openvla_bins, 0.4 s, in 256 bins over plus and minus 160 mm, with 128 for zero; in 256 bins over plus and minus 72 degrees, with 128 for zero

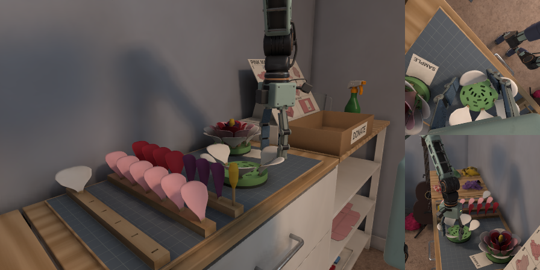R 197 38 734, 1 97 24, 27 23 -94, 80. Base. Camera 1108, -3 -97 -25

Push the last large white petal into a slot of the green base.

131 125 128 128 128 128 164 128 128 128
